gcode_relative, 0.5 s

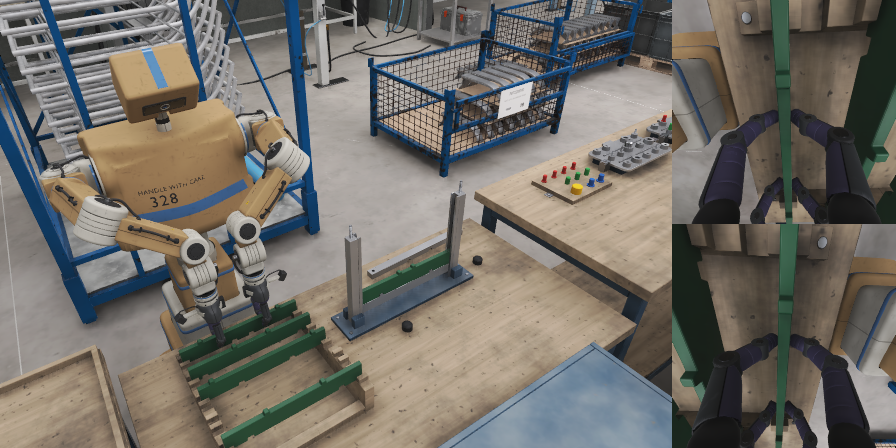R 382 -71 783, 0 0 -100, -100 0 0, 10, tips 0 -14 146, 0 13 147. L 381 61 783, 0 0 -100, 100 0 0, 10, tips 0 14 146, 0 -12 147. Base. Camera 1349 -240 1779, -71 41 -57, 53 85 -5

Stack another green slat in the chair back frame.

T1 G91 G1 X0.7 Y0.1 Z15.3 A0.0 B0.0 C0.0 S0.0
T1 M100 (thumb) 0.0 15.3 -7.7
T1 M100 (index) 0.0 -23.5 -13.9
T2 G91 G1 X0.6 Y-0.2 Z15.2 A0.0 B0.0 C0.0 S0.0
T2 M100 (thumb) 0.0 -15.0 -9.6
T2 M100 (index) 0.0 22.7 -14.0
